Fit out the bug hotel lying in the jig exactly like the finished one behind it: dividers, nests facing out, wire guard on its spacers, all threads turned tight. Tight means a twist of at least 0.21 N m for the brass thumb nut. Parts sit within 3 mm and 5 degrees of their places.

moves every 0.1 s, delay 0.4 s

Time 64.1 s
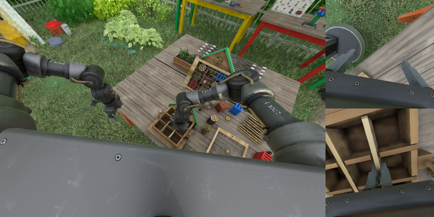C562 R523682307500600499575500434010e575581316 L428656325501600500506500600110e377553320

R500471500501504500500
R500463500501510500500
R501461500501516500540e503474507
R504461501502519501540e507472506
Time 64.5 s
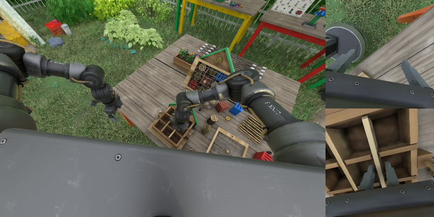C562 R523680307500600500575500434026e575579316 L428656325500600500506500600110e377553320

R508464502502520501540
R519472504501520501536
R529483506501520501500e531480498
R536493507501519501500e536486494
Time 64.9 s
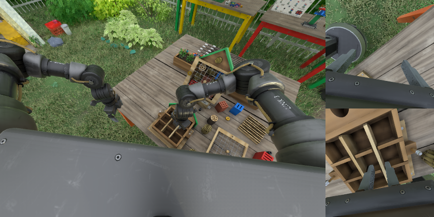C562 R523666307500600501563501423031e576572318 L428657326500600500506500600110e377554320

R537500508502519502500e539495489
R538503508502520502500
R538504509501520502500
R538505509501520502500
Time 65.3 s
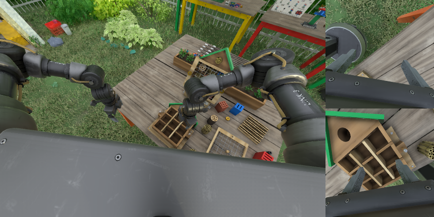C562 R532656309498600504539505408074e585562319 L428657325501600500506500600110e377553320

R537505510502519502500
R537504511502519502500
R537504513501519502500
R536504514501520502500e532497479
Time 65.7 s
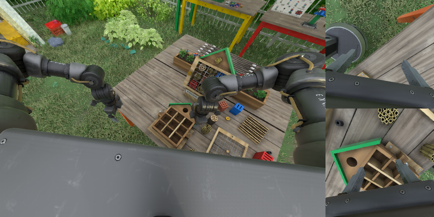C562 R547657313497600507511507401074e602561313 L428657326501600500506500600110e377554320

R536504514501520502500e529497479
R536504515502519503500e528498477
R535504516502519503500
R535504517501520503500
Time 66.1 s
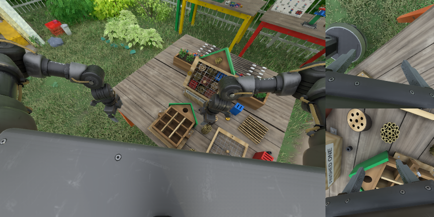C562 R563659318497599510483509402074e617562304 L428657326500600500506500600110e377554320

R534504518501520503500
R534504519501519503500
R534504519501519503500
R533504520502519504500
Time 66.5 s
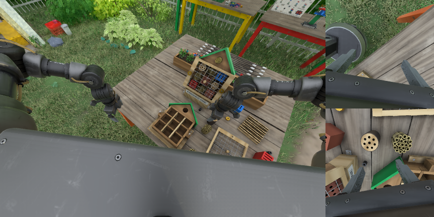C562 R577661324496599513456510411074e628561295 L428656326500600500506500600110e377553320

R533504521502519504500
R532504522501519504500
R531505522501520504500
R530505523501520504500e501502498
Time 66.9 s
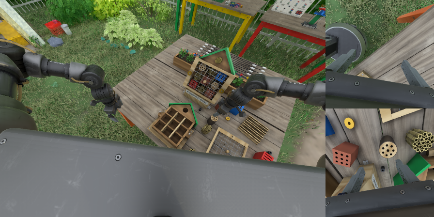C562 R592662332495599515433508426074e635562288 L428656325501600500506500600110e377553320

R530506524501519504500e498503502
R524509522501517503500
R515511518501514503500
R507508510501508502500
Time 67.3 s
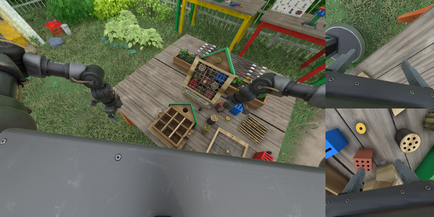C562 R605664341494598518415504448074e637564284 L428656326500600500506500600110e377553320

R502503504
hold
hold
hold
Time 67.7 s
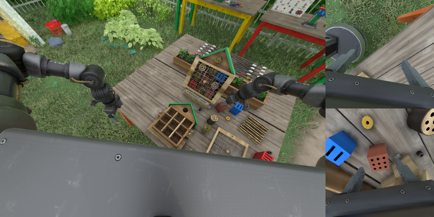C562 R613668349493598520405500468074e636566286 L428656325500600500506500600110e377553320

R499509503
R498518505
R497522505
R498518505
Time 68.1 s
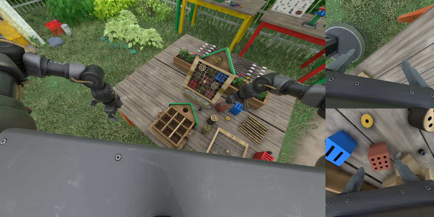C562 R614668350493597521405500469074e635567286 L428656326500600500506500600110e377553320

R499510502
R500503500
R500500500
R500500500500500500469
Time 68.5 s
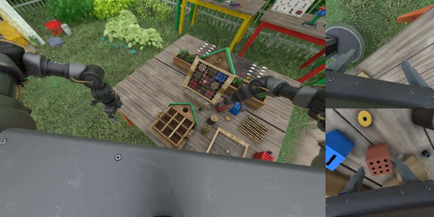C562 R613675351493598521405500469074e633571288 L428656325500600500506500600110e377553319

hold
hold
hold
hold
hold
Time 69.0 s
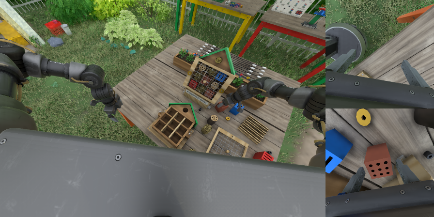C562 R613677352493598521405500469074e631573289 L428656326500600500506500600110e377553320

R500498500
R500490498
R501480496
R502474495
R502474494e510482495
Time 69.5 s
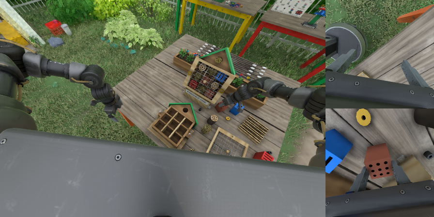C562 R613677352493598521405500469053e631573289 L428656325500600500506500600110e377553320

R501483496
hold
hold
hold
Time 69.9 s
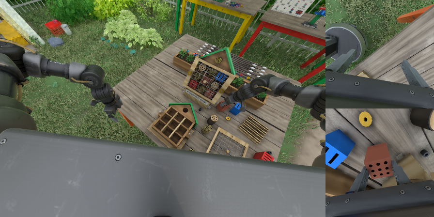C562 R613669350493598521405500469053e635567286 L428656325500600500506500600110e377553320

hold
R502486493499493498500
R502475485498486497500
R496471479498482497500
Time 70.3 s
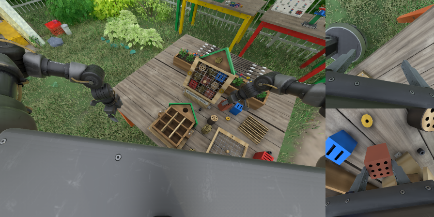C562 R613667349493598521405500469053e636566286 L428656325500600500506500600110e377553319

R486475476498480498500
R478481476498480498500
R472487477498480498500
R468492478498480498500
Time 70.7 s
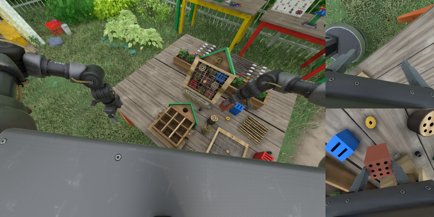C562 R614662347493598519408502460053e638562284 L428656325500600500506500600110e377553319

R466495480498480498500e494495509
R465496481498480499500e491494513
R465497482498480499500
R464498482498480499500
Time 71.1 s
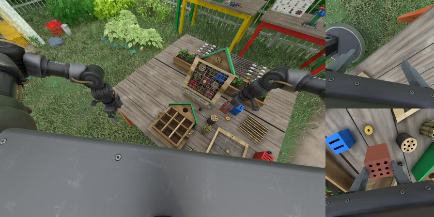C562 R606655337492599514423503436053e640557282 L428656326500600500506500600110e377553320

R465498483498480499500
R464498485498479500500
R464498486498480500500
R463498487499480500500
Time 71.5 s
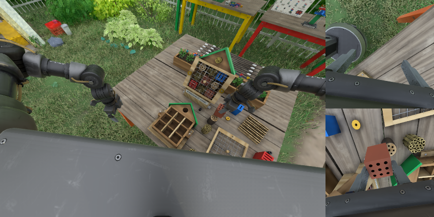C562 R592653329491599509444503417053e637555286 L428656325500600500506500600110e377553320

R463498488499480500500
R463497489498480501500
R462497490498480501500e473500522
R462498491499480501500e471499522
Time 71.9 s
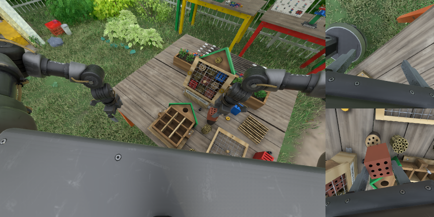C562 R577653323490599504471501404053e631556293 L428656325500600500506500600110e377553320

R463498492499481501500e470499521
R462497493499481502500e470500519
R462497494499480502500e469501518
R462498495499480503500e467501517
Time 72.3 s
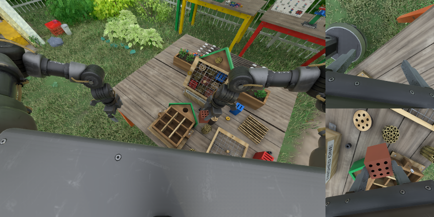C562 R560652318489599498503498400053e618557304 L428656325500600500506500600110e377553320

R462498496499480503500
R462498497499480503500
R461500496499480503500
R462503496499480503500
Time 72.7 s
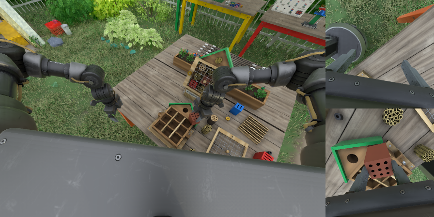C562 R546652316488599494528497404053e608557310 L428657325500600500506500600110e377553320

R464507496500481503500
R471512497500483503500
R480515498500486503500
R490510499500491502500
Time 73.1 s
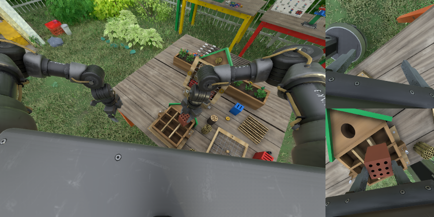C562 R530652314487598488554497416053e594558316 L428657325500600500506500600110e377554320

R497504499
hold
hold
hold
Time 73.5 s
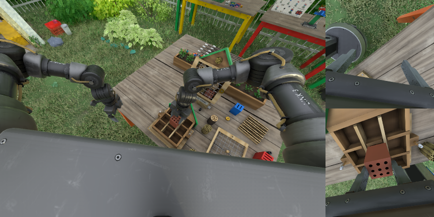C562 R518657313486598484573500432053e583562319 L428657325501600500506500600110e377554320

hold
R500500500
R500503500
R500512499
